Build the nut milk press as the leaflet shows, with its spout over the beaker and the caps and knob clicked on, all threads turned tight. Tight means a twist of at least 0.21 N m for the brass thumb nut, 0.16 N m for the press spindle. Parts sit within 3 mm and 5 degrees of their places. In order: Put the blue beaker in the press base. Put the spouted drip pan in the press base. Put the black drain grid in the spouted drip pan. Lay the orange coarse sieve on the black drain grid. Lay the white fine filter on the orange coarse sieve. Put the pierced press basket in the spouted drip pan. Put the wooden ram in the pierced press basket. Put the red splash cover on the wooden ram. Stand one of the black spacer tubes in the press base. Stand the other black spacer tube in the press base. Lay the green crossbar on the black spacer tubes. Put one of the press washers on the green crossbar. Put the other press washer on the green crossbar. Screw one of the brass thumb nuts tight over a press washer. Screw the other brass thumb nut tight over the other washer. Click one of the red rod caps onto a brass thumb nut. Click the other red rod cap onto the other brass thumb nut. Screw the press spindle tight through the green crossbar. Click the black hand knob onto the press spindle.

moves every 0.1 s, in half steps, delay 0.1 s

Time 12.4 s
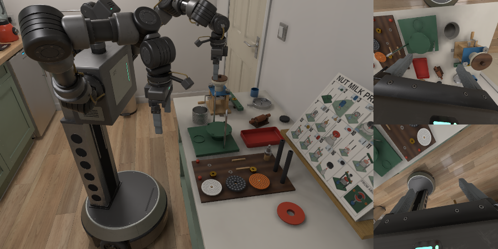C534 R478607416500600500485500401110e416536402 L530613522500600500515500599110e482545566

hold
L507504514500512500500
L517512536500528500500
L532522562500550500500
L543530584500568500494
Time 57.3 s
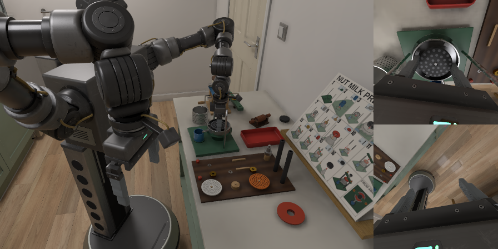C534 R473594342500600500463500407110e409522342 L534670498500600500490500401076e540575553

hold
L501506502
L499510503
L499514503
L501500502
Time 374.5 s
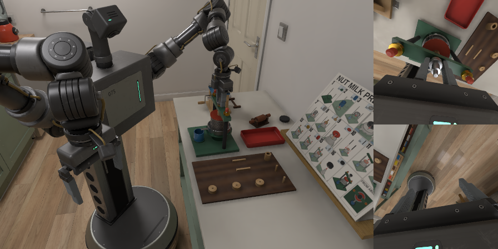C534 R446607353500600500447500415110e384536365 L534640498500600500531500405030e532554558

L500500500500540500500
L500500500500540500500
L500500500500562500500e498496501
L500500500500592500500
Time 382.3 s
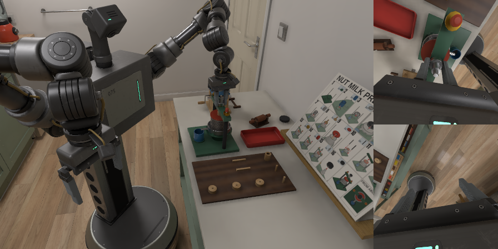C534 R446607353500600500447500415110e384536364 L534640498500600500402500481030e531553558

L500500500500566500500
L500500500500556500500
L500500500500552500500
L500500500500552500500
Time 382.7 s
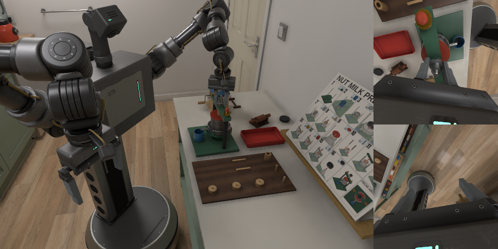C534 R446607353500600500447500415110e384536365 L534640498500600500405500531030e531553558

L500500500500552500500e497496499
L500500500500552500500
L500500500500544500500
L500500500500528500500
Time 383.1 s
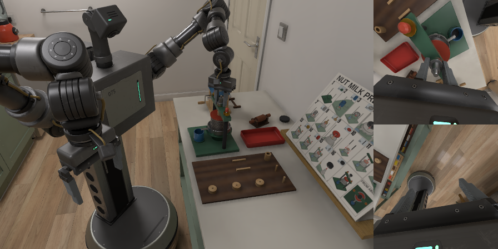C534 R446607353500600500447500415110e384536365 L534640498500600500421500561030e531553558

hold
hold
L500500500500502500510
hold
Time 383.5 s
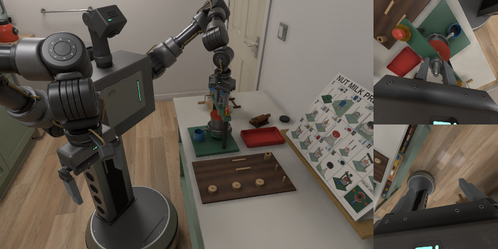C534 R446607353500600500447500415110e384536365 L534640498500600500429500570030e531553558

hold
hold
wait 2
L500476500
L500450500
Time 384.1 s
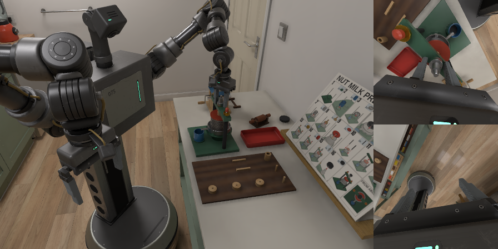C534 R446607353500600500447500415110e384536365 L534640498500600500429500571040e531553558

L503422501e466462512
L506416504500494500500e463460511
L522436509500466500500e474474510
L539466517501432502503e492494511
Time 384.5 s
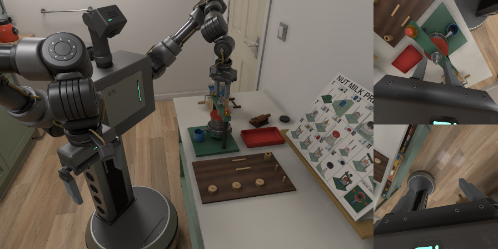C534 R446607353500600500447500415110e384536365 L535626499500600500427500569040e524546561

L556490524501410502500e505510511
L569502529500402500505e510516511
L584516535500402500500e519526511
L591528540500406500500e524532508
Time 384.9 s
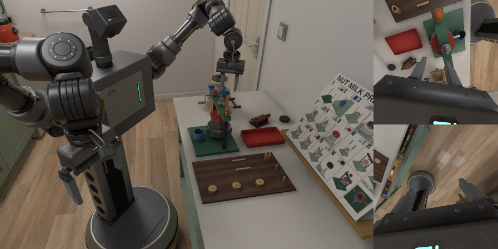C534 R447607353500600500447500415110e384536365 L546624503499600500401500516045e526549563

L582534536500410500500e525534506
L568534529502410499504e519524502
L548530521502406499500e514518497
L536522516502402499500
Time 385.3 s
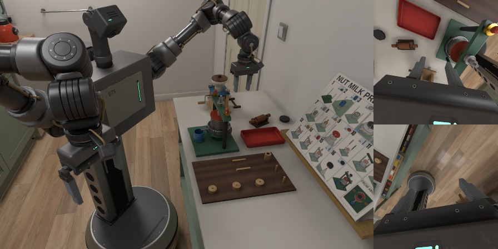C534 R447607353500600500447500415110e384536365 L560629510499600499407499463049e530553563

L530522512502400499500
L533522513501400497504
L534524515499400498500e514522502
L535524517500400500500e505508497
